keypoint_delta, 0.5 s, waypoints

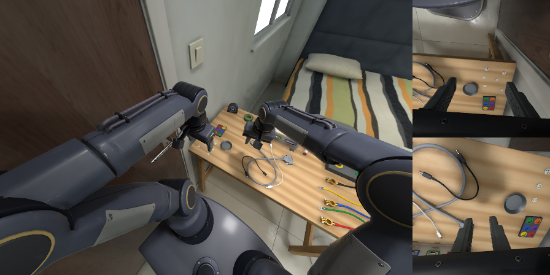R 204 510 370, -2 98 19, -95 -8 30, 25. L -21 420 304, 8 99 14, -83 -1 55, 76. Camera 665, 0 79 62, 100 0 0

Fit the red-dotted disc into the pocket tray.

R407558562474484567471484526 L519535485509496514514494522
